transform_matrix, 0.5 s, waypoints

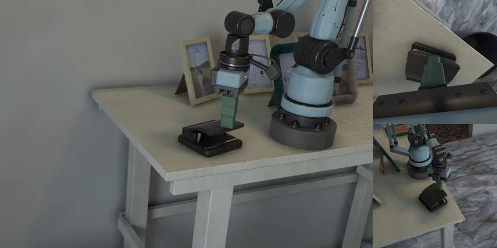R 148 182 73, -1 0 -100, 0 100 0, 0. Camera -75 1226 484, 27 -89 -37, -94 -32 9
matrix: -1.000 -0.001 -0.009 0.148 -0.001 1.000 0.000 0.182 0.009 0.000 -1.000 0.073; gripper: 0.000

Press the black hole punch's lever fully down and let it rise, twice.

matrix: -1.000 0.000 -0.001 0.154 0.000 1.000 0.000 0.178 0.001 0.000 -1.000 0.094
